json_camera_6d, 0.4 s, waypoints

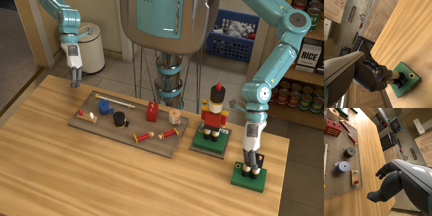R -335 -111 1320, -24 72 65, 33 69 -64, 55, tips 15 12 124, 21 81 125, 4 82 125. L 302 165 1147, 29 72 63, 34 -69 64, 37, tips 14 -21 124, 21 -72 125, 4 -73 125. Base. Camera 1972, -1 -68 -73
{"right": {"position": [-0.335, -0.111, 1.320], "rotation": [0.913, -0.063, 0.402, 0.331, 0.692, -0.642], "gripper": 0.055, "thumb": [0.015, 0.012, 0.124], "index": [0.021, 0.081, 0.125], "middle": [0.004, 0.082, 0.125]}, "left": {"position": [0.302, 0.165, 1.147], "rotation": [-0.896, -0.028, 0.442, 0.336, -0.695, 0.636], "gripper": 0.037, "thumb": [0.014, -0.021, 0.124], "index": [0.021, -0.072, 0.125], "middle": [0.004, -0.073, 0.125]}, "base": [0.000, 0.000, 0.000]}

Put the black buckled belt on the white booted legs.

{"right": {"position": [-0.335, -0.111, 1.320], "rotation": [0.913, -0.063, 0.403, 0.331, 0.692, -0.642], "gripper": 0.055, "thumb": [0.015, 0.011, 0.124], "index": [0.021, 0.081, 0.125], "middle": [0.004, 0.081, 0.125]}, "left": {"position": [0.302, 0.169, 1.151], "rotation": [-0.896, -0.028, 0.443, 0.336, -0.695, 0.636], "gripper": 0.022, "thumb": [0.016, -0.036, 0.121], "index": [0.021, -0.063, 0.123], "middle": [0.004, -0.067, 0.124]}, "base": [0.000, 0.000, 0.000]}
